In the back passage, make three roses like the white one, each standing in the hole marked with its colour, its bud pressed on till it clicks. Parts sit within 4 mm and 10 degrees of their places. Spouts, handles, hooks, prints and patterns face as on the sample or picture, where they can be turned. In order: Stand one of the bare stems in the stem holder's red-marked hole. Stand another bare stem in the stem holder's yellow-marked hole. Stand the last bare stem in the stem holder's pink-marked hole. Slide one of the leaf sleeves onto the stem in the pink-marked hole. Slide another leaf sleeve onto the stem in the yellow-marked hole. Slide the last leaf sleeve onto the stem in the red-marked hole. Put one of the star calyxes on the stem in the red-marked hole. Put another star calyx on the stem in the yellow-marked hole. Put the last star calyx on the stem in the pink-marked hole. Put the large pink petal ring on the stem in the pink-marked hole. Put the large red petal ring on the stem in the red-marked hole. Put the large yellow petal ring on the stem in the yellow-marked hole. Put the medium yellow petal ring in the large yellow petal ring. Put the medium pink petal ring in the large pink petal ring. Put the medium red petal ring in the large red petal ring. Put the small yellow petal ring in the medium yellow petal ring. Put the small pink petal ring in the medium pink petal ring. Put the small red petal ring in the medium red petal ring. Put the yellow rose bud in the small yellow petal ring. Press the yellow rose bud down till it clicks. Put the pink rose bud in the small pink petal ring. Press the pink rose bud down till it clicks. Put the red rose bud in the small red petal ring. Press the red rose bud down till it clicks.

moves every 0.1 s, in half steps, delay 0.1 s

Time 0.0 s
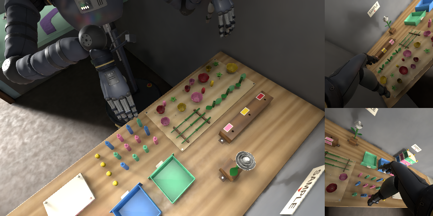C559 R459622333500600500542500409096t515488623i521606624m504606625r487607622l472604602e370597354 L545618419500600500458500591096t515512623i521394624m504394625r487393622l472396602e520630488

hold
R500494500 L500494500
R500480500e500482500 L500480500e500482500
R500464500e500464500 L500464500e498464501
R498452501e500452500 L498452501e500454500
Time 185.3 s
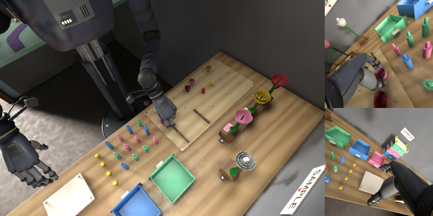C559 R396632285500600500554500416096t515488623i521606624m504606625r487607622l472604602e304567318 L486677341500600499438500578036t515480624i524429625m507428625r490460566l479460559e474638441

Lt500495499i499501499m500502499
Lt501490498i499503499m500503498r500500497l500500498
Lt501487498i500505499m499505498
L500498500t501489498r500500497l500500497
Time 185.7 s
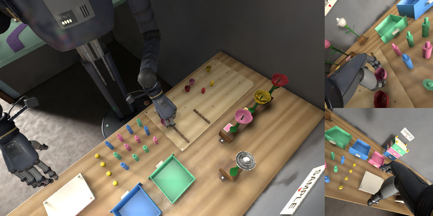C559 R396632285500600500554500416096t515488623i521606624m504606625r487607622l472604602e304567318 L486677341500600500438500578034t515478624i524430625m506429625r490460564l479460558e474638441

L500484500t501489498i500506499m500506499r500500497
L502464499r500500497l501499498
L509438500r500500497l501499498e518498487
L522418499500502500500r500500497l500499498
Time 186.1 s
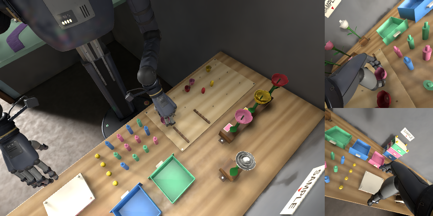C559 R396632285500600500554500416096t515488623i521606624m504606625r487607622l472604602e304567318 L487670341500600499438501578034t515478624i524430625m507429625r490460561l479460555e475638440

L548416496
L574426493502504499500r500499497l500500498
L589436493502506499500
L595442492500506500500l500499498
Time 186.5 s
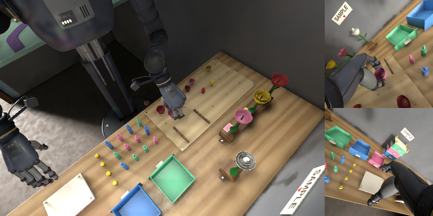C559 R396632285500600500554500416096t515488623i521606624m504606625r487607622l472604602e304567318 L501654340501600500440500580034t515478624i524430625m507429625r491459557l479459553e486635434

L595444492500504500500
L595444492500504500500r499499499
L597444491500506500500
L597444491500506500500
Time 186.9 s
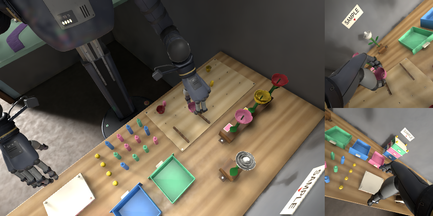C559 R396632285500600500554500416096t515488623i521606624m504606625r487607622l472604602e304567318 L519643338500600500443500582034t515478624i524430625m507429625r490459556l478458551e496631431

L597446491500504500500r500498499
L595446492500504500500
L591450492499504498500
L584458492499504498500
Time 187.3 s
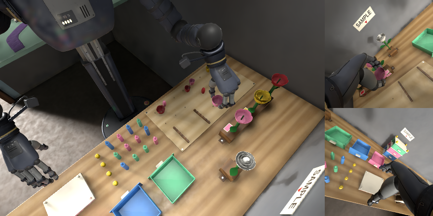C559 R396632285500600500554500416096t515488623i521606624m504606625r487607622l472604602e304567318 L542630336500600500446500584034t515478624i524430625m507429625r490457556l478458551e511621424

L572474494
L559486495
L542494496
L528498498
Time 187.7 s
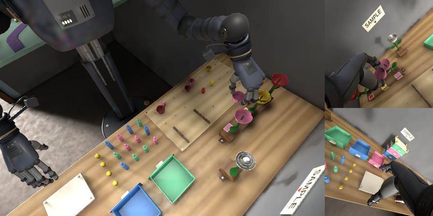C559 R396632285500600500554500416096t515488623i521606624m504606625r487607622l472604602e304567318 L555626335500600500447500585034t515478624i524430625m507429625r490457556l478458551e517616421

L519500498
L515500500
L509500500
hold
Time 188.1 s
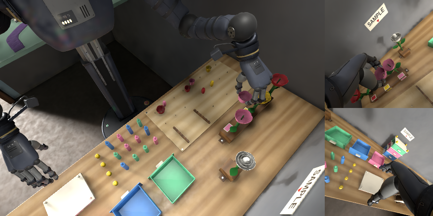C559 R396632285500600500554500416096t515488623i521606624m504606625r487607622l472604602e304567318 L558626335501600500447500585034t515478624i524430625m507429625r490457556l478458551e518615421

hold
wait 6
L500500496
L499500487500498500500
L499500474500496500500
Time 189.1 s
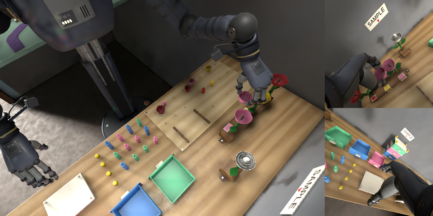C559 R396632285500600500554500416096t515488623i521606624m504606625r487607622l472604602e304567318 L559626335501600500447500585034t515478624i524430625m507429625r490457556l478458551e518615420

L498502461500494500500
L496504458500492500500
L496504458500492500500
L498506470500494500500
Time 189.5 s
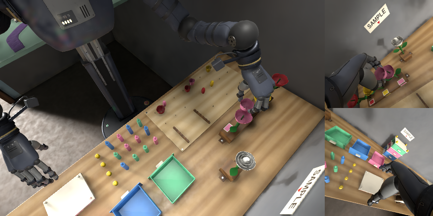C559 R396632285500600500554500416096t515488623i521606624m504606625r487607622l472604602e304567318 L558627325500600500442500582034t515478624i524430625m507429625r490457556l478458551e517613412

L499508483
L499512494
L500514500
L501516502
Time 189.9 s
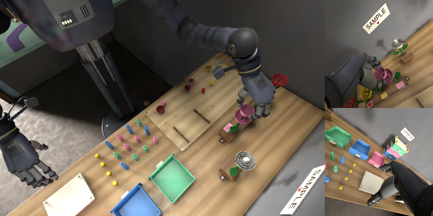C559 R396632285500600500554500416096t515488623i521606624m504606625r487607622l472604602e304567318 L558629323500600500441500581034t515478624i524430625m507429625r490457556l478458551e516614410

L500516500
L498518501
L499520503
L498520505
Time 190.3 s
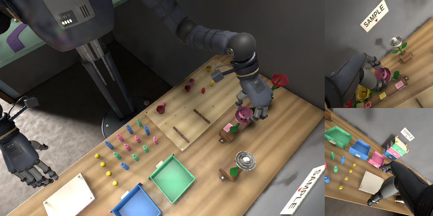C559 R396632285500600500554500416096t515488623i521606624m504606625r487607622l472604602e304567318 L558633323500600500441500581034t515478624i524430625m507429625r490457556l478458551e515615411

L498518505
hold
hold
L500500500
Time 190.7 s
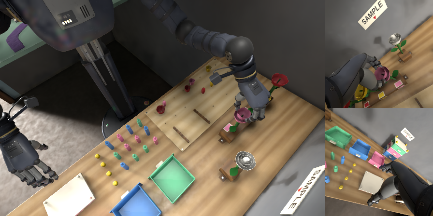C559 R396632285500600500554500416096t515488623i521606624m504606625r487607622l472604602e304567318 L558636324500600500441500581034t515478624i524430625m507429625r490457556l478458551e514616412

hold
Lt501492499i499504500m500505499
Lt500497500i500501500m500502500
Lt500501500i500499500m500499500
Lt500502500i500498500m500498500
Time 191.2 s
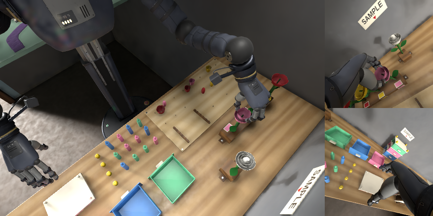C559 R396632285500600500554500416096t515488623i521606624m504606625r487607622l472604602e304567318 L558636324500600500441500581035t515479625i524430626m507429626r490457556l478458551e514616412

Lt500503500i500497500m500496500
Lt500504500i500496500m500496500
Lt500504500i500494500m500494500r500502504l501502502
Lt500503500l500501503
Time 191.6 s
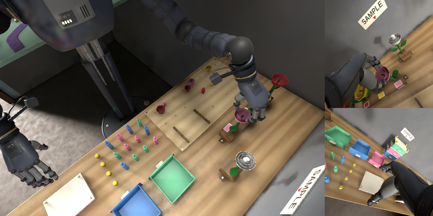C559 R396632285500600500554500416096t515488623i521606624m504606625r487607622l472604602e304567318 L558636324500600500441500581043t515483624i524426625m507424626r490457556l478458551e514616412

Lr500502507l501502506
Li499498500r500500504
L500498500r500500502l500500503
L498484501r500500502l500500502
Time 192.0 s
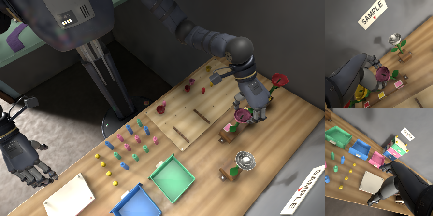C559 R396632285500600500554500416096t515488623i521606624m504606625r487607622l472604602e304567318 L558636324500600500441500581048t515485624i524422625m507421626r490459562l479461557e514616412

L496470506l500500502
L478468525r500500502
L455476547r500500502
L432494559500504500500
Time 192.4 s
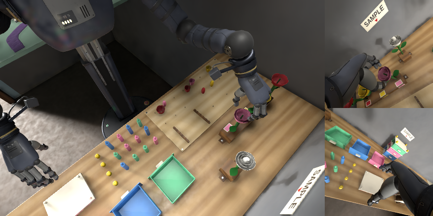C559 R396632285500600500554500416096t515488623i521606624m504606625r487607622l472604602e304567318 L554630327501600500441500581049t515485624i523421625m507421626r490459564l479461559e514617416

L418508557501508502500r500501501
L410520549501512502500r500501501
L408524544501514502500
L406528540501514502500
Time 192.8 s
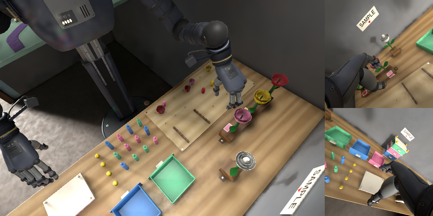C559 R396631285500600500554500416096t515488623i521606624m504606625r487607622l472604602e304567318 L539632337501600499446501584049t515485624i523421625m507421626r490460566l479461559e510623426

L408532540501514502500
L409536537501516502500
L410538534501516502500
L413546531500514500500
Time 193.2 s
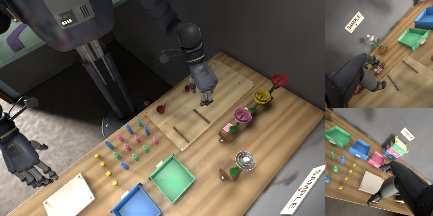C559 R396632285500600500554500416096t515488623i521606624m504606625r487607622l472604602e304567318 L519638346500600500455500589049t515485624i523421625m507421626r490460566l479461559e502628438

L414552528500514500500
L418558526501514502500
L420562523501514502500
L424566521501514502500
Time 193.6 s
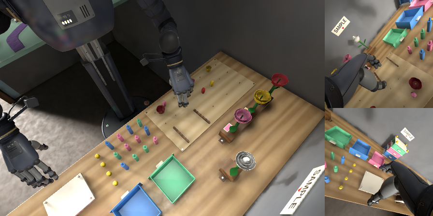C559 R396632285500600500554500416096t515488623i521606624m504606625r487607622l472604602e304567318 L500649352500600500465500594049t515485624i523421625m507421626r490460566l479461559e492632449

L429564519500512500500
L439554517500508500500
L452542515
L470528511
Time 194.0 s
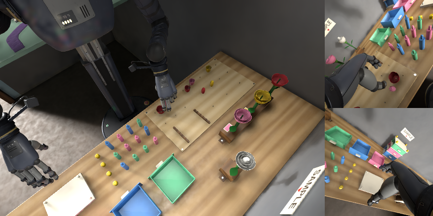C559 R396632285500600500554500416096t515488623i521606624m504606625r487607622l472604602e304567318 L484663356500600500473500596049t515485624i523421625m507421626r490460566l479461559e481633458

L484516507
L492508501
hold
L500500500
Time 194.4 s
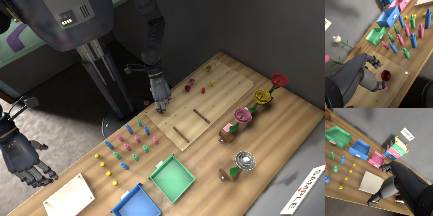C559 R396632285500600500554500416096t515488623i521606624m504606625r487607622l472604602e304567318 L480667357500600500473500596049t515485624i523421625m507421626r490460566l479461559e479633460

hold
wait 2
L503512501500502500500
L503526501
L503538501
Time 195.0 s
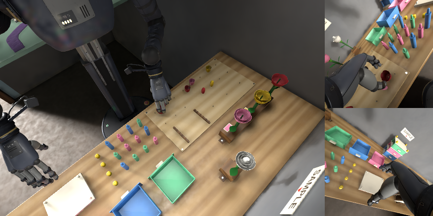C559 R396632285500600500554500416096t515488623i521606624m504606625r487607622l472604602e304567318 L481668357500600500474500596049t515485624i523421625m507421626r490460566l479461559e479633460

L503542501
L500536500
L500526500
L500514500
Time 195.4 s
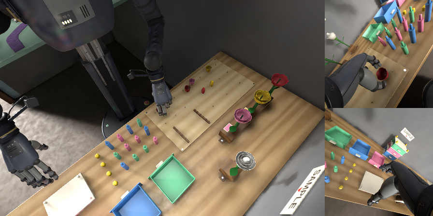C559 R396632285500600500554500416096t515488623i521606624m504606625r487607622l472604602e304567318 L481676357499600500474500597049t515485624i523421625m507421626r490460566l479461559e478633461

hold
hold
hold
Lt500495500i500505500m500506500
hold
